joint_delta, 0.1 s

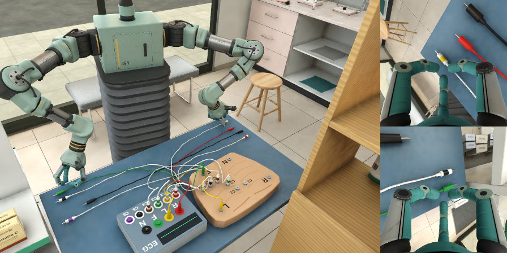R joints 96 43 -146 120 -165 86 9, 431 -376 33, 32 -45 -84, -47 -84 27, 20, tips 0 -18 132, 15 9 133, -15 9 133. L joints 85 56 -135 131 -152 107 42, 246 406 34, -21 50 -84, 96 -6 -27, 20, tips 0 18 132, 16 -9 133, -16 -9 132. Torso joints 415. Base. Camera 1313 -240 929, -73 32 -61, 37 93 4

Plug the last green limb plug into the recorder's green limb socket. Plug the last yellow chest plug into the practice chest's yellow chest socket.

R479507501462496460483495t500502500i498499499m502499499 L474502493481478478501495t500498499i498501499m502501499 B500500500
